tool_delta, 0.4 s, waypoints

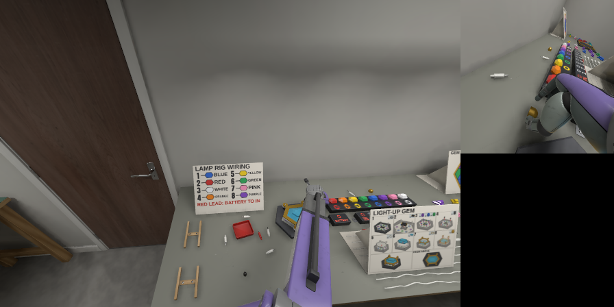R 537 799 634, -4 94 34, 99 0 13, 19, tips 15 21 122, 15 73 123, 6 36 87, -9 31 79, -18 32 70. Base. Camera 1703, 0 57 82, 100 0 0

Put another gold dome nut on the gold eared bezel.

R492500519500516500500t500500500i500500500m500500500r499499499l500500501 B500500500
